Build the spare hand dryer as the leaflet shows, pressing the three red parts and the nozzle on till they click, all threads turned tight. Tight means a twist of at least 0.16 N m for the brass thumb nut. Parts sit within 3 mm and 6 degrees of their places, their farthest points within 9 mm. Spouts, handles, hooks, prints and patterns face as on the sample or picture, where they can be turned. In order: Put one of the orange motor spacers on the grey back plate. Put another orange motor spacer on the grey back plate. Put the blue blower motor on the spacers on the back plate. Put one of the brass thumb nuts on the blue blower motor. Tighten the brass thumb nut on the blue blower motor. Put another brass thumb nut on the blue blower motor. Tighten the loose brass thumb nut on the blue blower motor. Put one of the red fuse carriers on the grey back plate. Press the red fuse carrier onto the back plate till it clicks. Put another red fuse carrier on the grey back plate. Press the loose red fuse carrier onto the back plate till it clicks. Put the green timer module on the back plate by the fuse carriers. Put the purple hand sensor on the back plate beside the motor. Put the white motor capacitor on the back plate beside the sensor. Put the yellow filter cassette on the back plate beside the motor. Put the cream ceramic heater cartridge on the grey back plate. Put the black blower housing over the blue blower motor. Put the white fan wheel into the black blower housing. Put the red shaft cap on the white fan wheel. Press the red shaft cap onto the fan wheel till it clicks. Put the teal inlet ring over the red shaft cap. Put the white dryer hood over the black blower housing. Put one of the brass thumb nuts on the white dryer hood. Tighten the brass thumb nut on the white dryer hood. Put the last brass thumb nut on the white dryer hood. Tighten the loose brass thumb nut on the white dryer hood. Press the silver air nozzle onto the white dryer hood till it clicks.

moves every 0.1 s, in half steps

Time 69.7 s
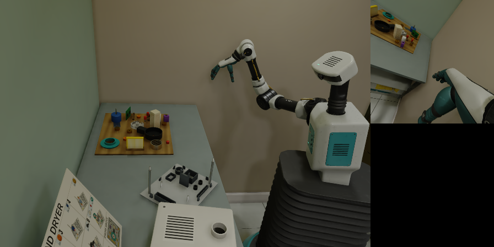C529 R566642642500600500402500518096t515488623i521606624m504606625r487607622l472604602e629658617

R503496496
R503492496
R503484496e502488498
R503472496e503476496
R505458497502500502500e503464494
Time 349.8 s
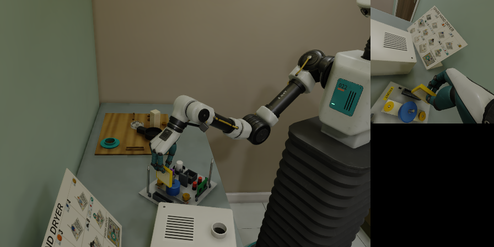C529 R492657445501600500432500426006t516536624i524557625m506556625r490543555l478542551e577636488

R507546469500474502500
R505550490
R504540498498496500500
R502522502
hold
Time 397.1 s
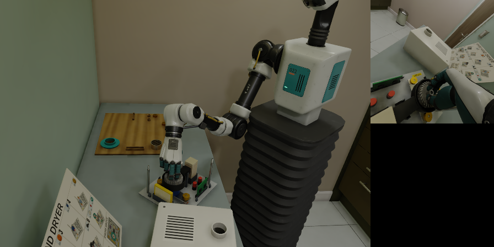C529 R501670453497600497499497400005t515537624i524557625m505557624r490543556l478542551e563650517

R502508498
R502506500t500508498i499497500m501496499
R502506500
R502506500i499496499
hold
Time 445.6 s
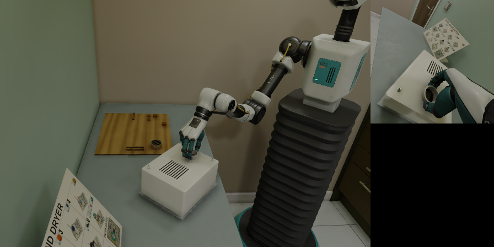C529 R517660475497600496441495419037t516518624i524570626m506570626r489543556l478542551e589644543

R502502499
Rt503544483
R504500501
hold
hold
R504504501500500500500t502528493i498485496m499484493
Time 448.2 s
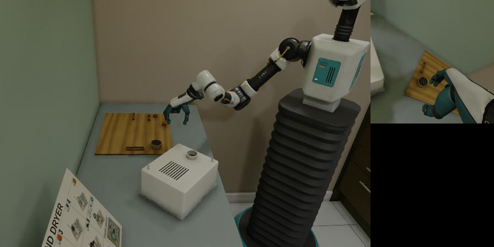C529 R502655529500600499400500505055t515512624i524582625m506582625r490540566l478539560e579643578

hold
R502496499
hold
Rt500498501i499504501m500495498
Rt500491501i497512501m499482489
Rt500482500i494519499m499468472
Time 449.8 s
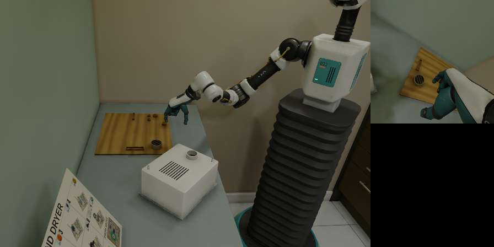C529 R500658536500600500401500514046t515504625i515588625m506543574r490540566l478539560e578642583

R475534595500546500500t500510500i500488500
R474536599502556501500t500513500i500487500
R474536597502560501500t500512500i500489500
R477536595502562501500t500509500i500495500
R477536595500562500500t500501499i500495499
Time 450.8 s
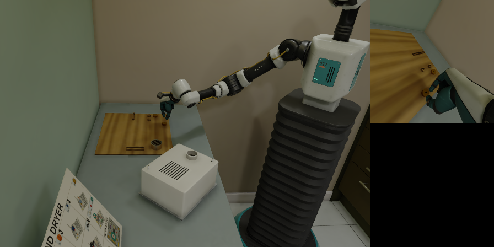C529 R487677581500600500448500585009t516530623i516563624m506543573r490540565l479539559e572633598

R494526529500512500500
R498516514
hold
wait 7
R502496499
R502500499
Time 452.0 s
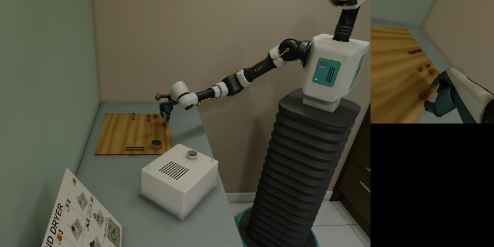C529 R486680584500600500451500587021t515521624i515572625m506543575r490540566l479539560e572633598

R501510496500498500500
R501520496
R501526496
R501524498
R502518501
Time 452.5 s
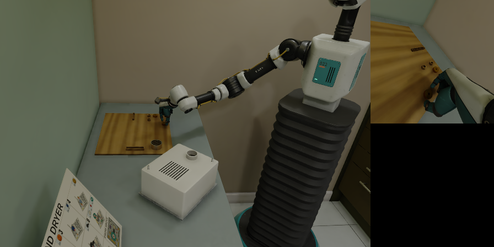C529 R486686583500600500450500587021t515521624i515572625m506543575r490540566l479539560e573635595

R502512501
hold
hold
hold
Rt500505500i500495500
hold
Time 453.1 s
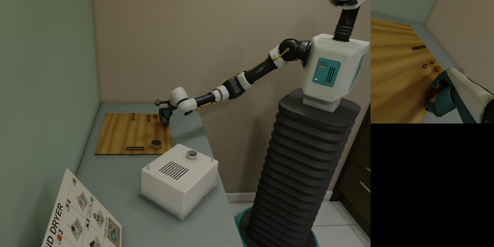C529 R486688583500600500450500587020t515522624i515571625m506543575r490540566l479539560e574636594

Ri500495500
Rt500503500i500495500
Rt500503500i500495500
Ri500495500
R502498499i500497499
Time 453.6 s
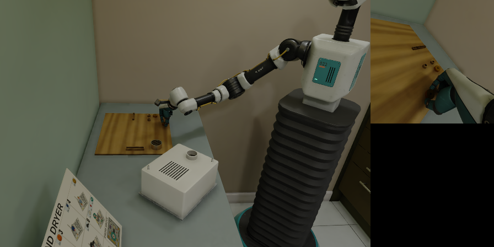C529 R486688583500600500450500587013t515526624i515565626m506543574r490540566l479539560e574636594

Rt500509498i501490497m500500498r500500498l500500498
Rt501516495i502484494m500500497r500500497l501500497
Rt502518494i503483494m500500497
Rt502519495i503483495m500500497r500500497l501501497
Rm500500497r500500497
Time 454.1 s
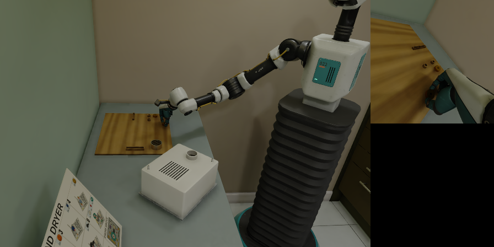C529 R486688583500600500450500587010t515528624i516563625m506543571r490540563l479539556e574636594

Rt502518495m500500497l500500498
Rt503517495i502483494m500500497r500500497l500500498
hold
Rm500500497r500501497l500501498
hold
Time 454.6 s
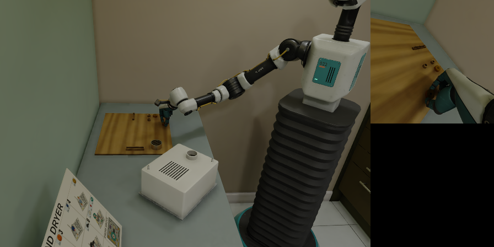C529 R486688583500600500450500587010t515528624i515563625m506544567r490540559l479540553e574636594

Rm500500497l500501498
Rm500500497r500501498
R502496499
R505482491500498500500
R506464479500494500500m500502499r499502499l500501499
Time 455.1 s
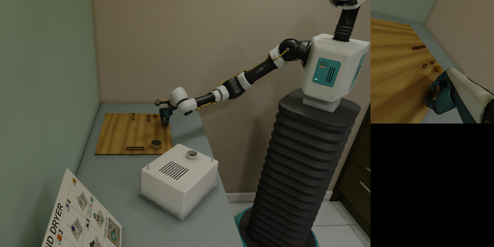C529 R486687583500600500450500586010t515528624i515563625m506544563r490542556l478541551e574636594

R508448456500484500500
R511444437500476500500
R514442417500466500500
R517440407500458500500
R516440403500450500500
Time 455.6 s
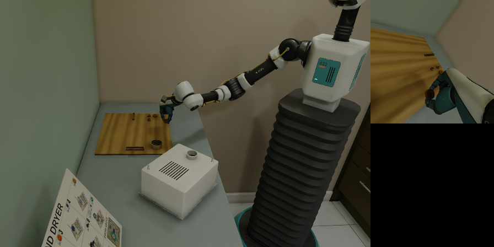C529 R488674567500600500431500573011t515528624i515563625m506545562r490543555l478542550e574637592

R516440403500446500500
R516440403500446500500
R516438403500446500500
R517442405500450500500
R516444409500454500500
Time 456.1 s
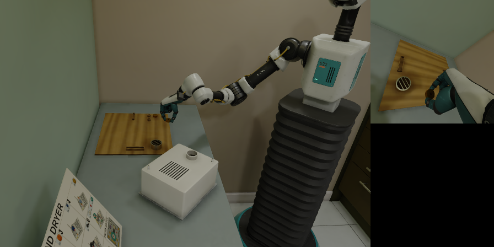C529 R492660543500600501406500535011t515528624i515563625m506545562r490543555l478542550e575640581

R513448419500462500500
R513452429498470499500
R512460441498478499500
R509468451498484499500
R506480471
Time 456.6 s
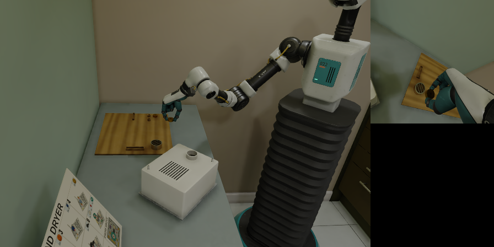C529 R494650525500600500401500511011t515528624i515563625m506545562r490543555l478542550e574640568

R505488489499496502500
hold
hold
hold
B502501499
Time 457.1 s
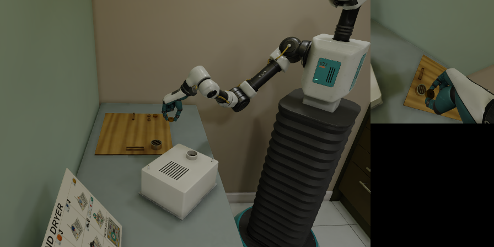C529 R495649524500600500400500509011t515528624i515563625m506545562r490543555l478542550e574640566

B508504495
B517508489
B527512484
B535516479
B541519476
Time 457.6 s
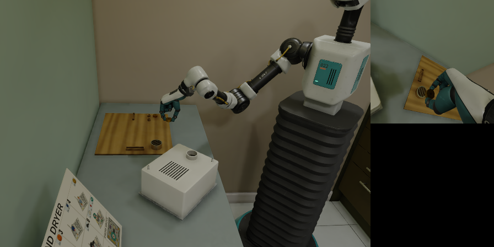C529 R491649521500600500401500513011t515528624i515563625m506545562r490543555l478542550e572640559

B545521473
B546520473
B544520473
B539518476
B533515479
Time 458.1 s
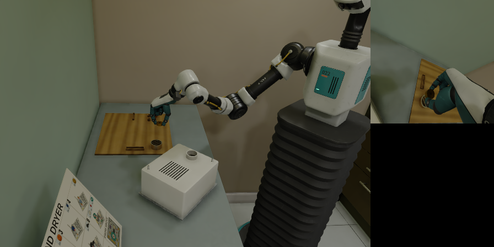C529 R482649513500600500403500523011t515528624i515563625m506545562r490543555l478542550e567639545

R506494503 B525511485
B517508490
hold
hold
hold
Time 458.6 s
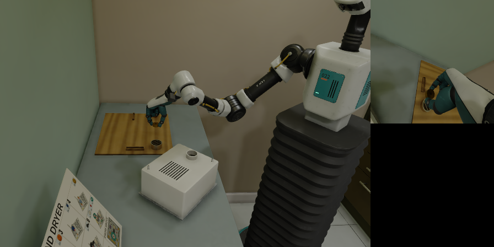C529 R479649511500600500403500526011t515528624i515563625m506545562r490543555l478542550e565640541

hold
hold
hold
hold
hold
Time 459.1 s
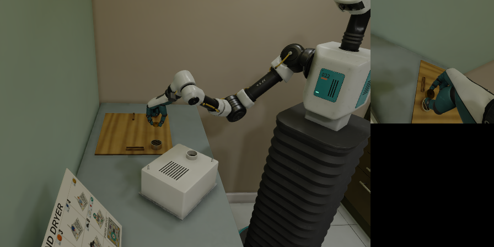C529 R479649511500600500403500526011t515528624i515563625m506545562r490543555l478542550e565640539

hold
R504496496500498500500
R503496472500492500500
R502496440500482500500
R500494412500468500500
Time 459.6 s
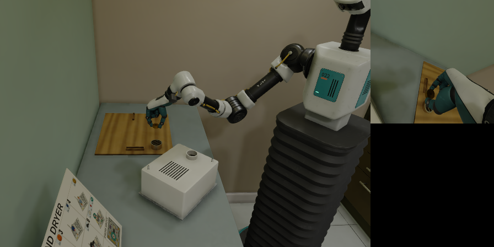C529 R479649506500600500402500520011t515528624i515563625m506545562r490543555l478542550e565640535

R500494398502456500500
R500494396502448500500
R502496396500442500500
R501496400500440500500
R501496402500442500500
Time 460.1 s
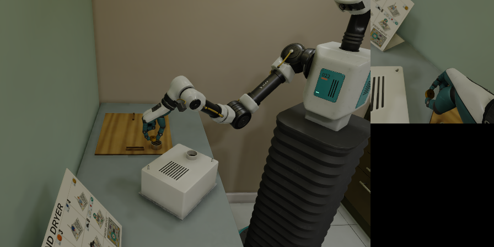C529 R479649481500600502403501476011t515528624i515563625m506545562r490543555l478542550e565637519

R499494401500446498500
R501494402500450500500
R502496412500458500500
R503500426500468500500
R501506446500480500500
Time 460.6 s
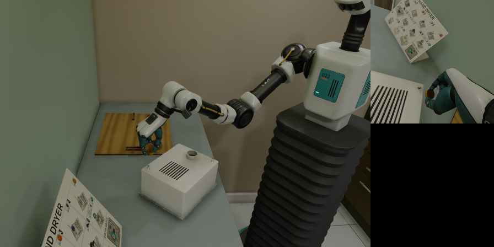C529 R478649458501600503420502440011t515528624i515563625m506545562r490543555l478542550e563628505

R502510462500488502500
R504508480
hold
hold
hold
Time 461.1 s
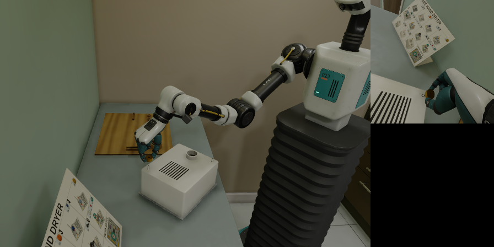C529 R478651453500600503423502436011t515528624i515563625m506545562r490543555l478542550e563627502

R502496500
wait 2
R504496500
hold
R504498500
R502502500
R502508498
R502510498498500500500
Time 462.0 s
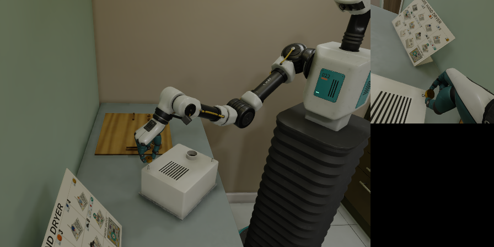C529 R478652453500600503423502436011t515528624i515563625m506545562r490543555l478542550e563627502

R504508498
R502508500
R502508500
R504508500
R504506500
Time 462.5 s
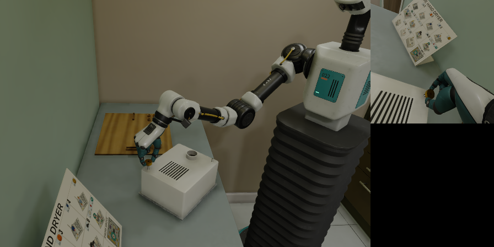C529 R478656453500600502423501436011t515528624i515563625m506545562r490543555l478542550e564628503

R504506500
R504508500
R504508500
R504508500
R502506500t503515496i502486496
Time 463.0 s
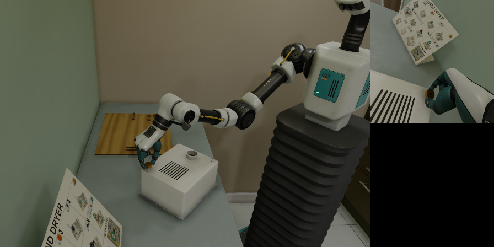C529 R478658453500600502423501436011t515528624i515563625m506545562r490543555l478542550e564629503

R502506500t502509498i501492498
Rt502507498i501493498
R504500500t502509498
R502496500t502511497i501490497
Ri502489497
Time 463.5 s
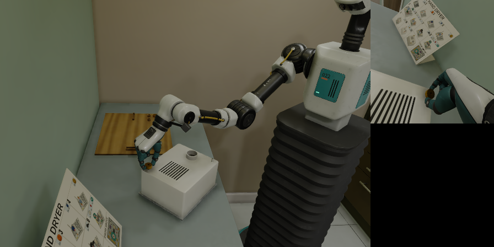C529 R478659453500600502423501436011t516528624i515564625m506545562r490543555l478542550e564629503

Rt502512497i502488497
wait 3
R506498501t501509498i501492498
R506500501498500502500t500503500i500498500
R506502501t500499500i500501500
R508502501498500500500t500496500i500503500
